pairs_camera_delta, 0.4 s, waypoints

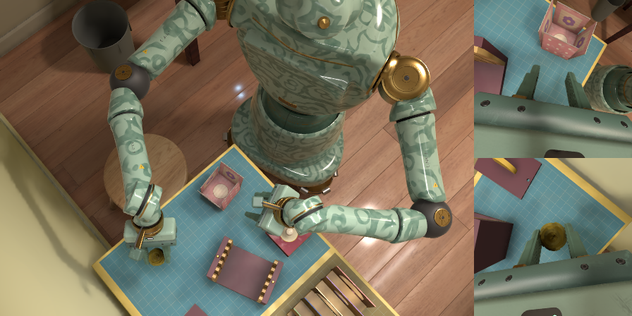R -190 237 1186, 3 72 69, -100 6 -1, 38. L 45 118 1234, -51 -2 86, 45 -86 25, 44. Base. Camera 1310, 0 -30 -95

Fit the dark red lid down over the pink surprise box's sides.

R: position x=+81 y=-102 z=+18 rotation rx=-0.2 ry=-8.6 rz=-25.8 grip=-1 | L: position x=+80 y=+46 z=-15 rotation rx=-3.7 ry=+2.7 rz=-25.6 | base forward=+0 left=+0 turn_left=+0.0
